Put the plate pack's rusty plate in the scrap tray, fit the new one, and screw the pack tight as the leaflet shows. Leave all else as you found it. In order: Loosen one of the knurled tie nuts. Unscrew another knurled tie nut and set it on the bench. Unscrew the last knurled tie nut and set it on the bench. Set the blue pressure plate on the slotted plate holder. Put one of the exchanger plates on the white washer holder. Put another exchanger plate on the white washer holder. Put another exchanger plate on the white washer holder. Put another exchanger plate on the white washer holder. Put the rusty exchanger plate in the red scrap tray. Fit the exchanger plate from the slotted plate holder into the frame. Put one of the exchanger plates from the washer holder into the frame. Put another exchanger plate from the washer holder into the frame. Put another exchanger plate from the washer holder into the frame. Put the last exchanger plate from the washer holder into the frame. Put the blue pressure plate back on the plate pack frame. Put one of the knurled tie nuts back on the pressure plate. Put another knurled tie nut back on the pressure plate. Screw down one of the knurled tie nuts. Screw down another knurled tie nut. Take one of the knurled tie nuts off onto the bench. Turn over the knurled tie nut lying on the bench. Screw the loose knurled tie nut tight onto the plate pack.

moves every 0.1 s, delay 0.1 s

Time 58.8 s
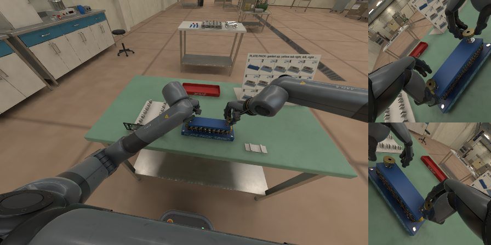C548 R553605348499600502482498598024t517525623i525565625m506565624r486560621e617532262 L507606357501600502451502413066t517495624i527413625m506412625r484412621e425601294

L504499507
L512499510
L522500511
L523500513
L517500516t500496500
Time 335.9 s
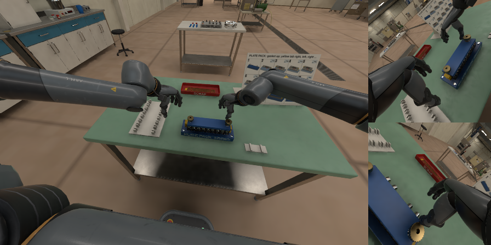C548 R553607362501600502487498599059t518512623i527588624m506588624r484588621e613542270 L484588351505600500441503419070t516497623i527410625m506410624r484410621e390517290

R506501479t497495500
R492501480t499493500
R482500486t501493500
R476500496t504494501
R476500506t507498501 L498500500
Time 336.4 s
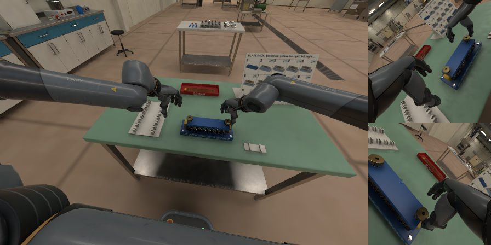C548 R549608355501600502486498599071t509500622i527588624m506588624r484588621e614542269 L484588351505600500441503419070t516497623i527410625m506410624r484410621e390517290

R482499516t509504501 L497500500
R493500522t507509501
R508500521t503511501
R520500514t500510501 L502501501
R526500504t497507500
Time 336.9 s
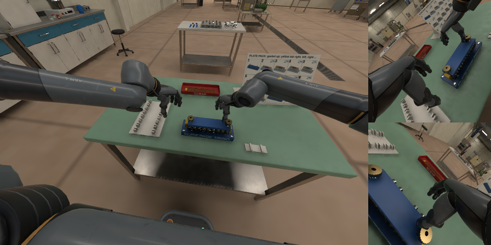C548 R549607362501600502487499599065t523507624i527588624m506588624r484588621e612543273 L484588351505600500441503419070t516497623i527410625m506410624r484410621e391517289

R525500493t494503500 L503499499
R517501484t494498500
R506501479t494494500
R493501480t497491500
R483501485t500490500
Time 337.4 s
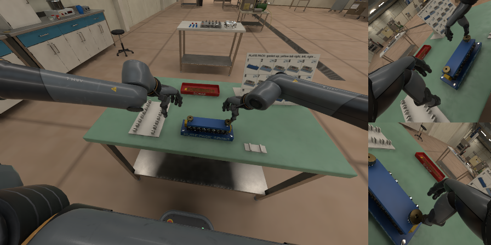C548 R554607356501600502487498599060t513512624i527588624m506588624r484588621e615542266 L485588351505600500441503419070t516497623i527410625m506410624r484410621e390517290

R476501495t503491500 L498500500
R475500505t506495500
R482499516t508502501 L497501501
R493499522t507507501 L498501501
R507499522t503510501
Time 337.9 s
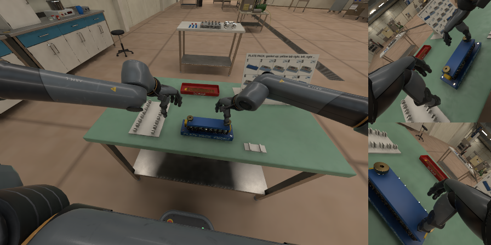C548 R546608359501600502486499599074t519497623i527588624m506588624r484588621e612544274 L484588351505600500441503419070t516497623i527410625m506410624r484410621e391517290

R519500515t500511500
R526500504t496509500
R525500493t494504500 L502499499
R518501483t494499500e511493482 L502499499
R507501479t495494500e509491484
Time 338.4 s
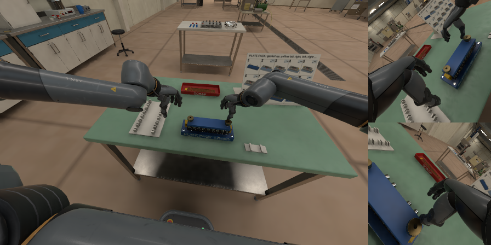C548 R555607360501600502487498599056t517515623i527588624m506588624r484588621e615542268 L484588351505600500441503419070t516497623i527410625m506410624r484410621e390517290

R493502480t497491500
R482501486t500490500
R475500495t503492500
R475500505t507496500
R482500516t509503501 L497501501
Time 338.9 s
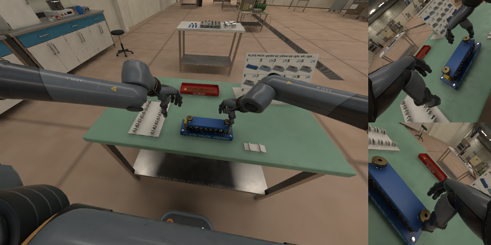C548 R547608355501600502486499599074t513497623i527588624m506588624r484588621e613542271 L484587352505600500441503419070t516497623i527410625m506410624r484410621e390517291

R493500523t507507501
R507500522t502509500
R519500515t499508500
R526500503t496506500 L503499499
R526500492
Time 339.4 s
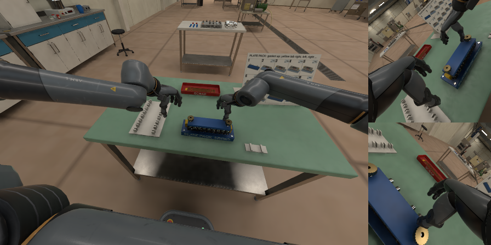C548 R551607363501600502487498599061t522510623i527588624m506588624r484588621e613543272 L484588351505600500441503419070t516497623i527410625m506410624r484410621e391517290

R518501484t494498500 L502499499
R507502479t495494500
R493501480t497491500
R482500485t500490500
R475500495t503492500 L498500499
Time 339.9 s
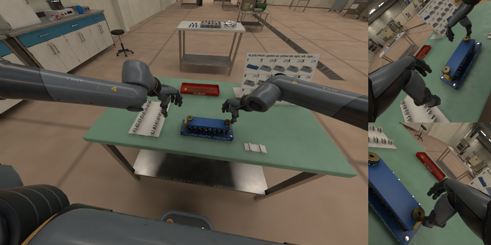C548 R552608355501600502487498599066t511505623i527588624m506588624r484588621e615541267 L484588351505600500441503419070t516497623i527410625m506410624r484410621e390517290

R475500506t506497501
R482499516t508502501 L497501501
R493500522t506507501
R507500522t503511501
R519500516t500511501
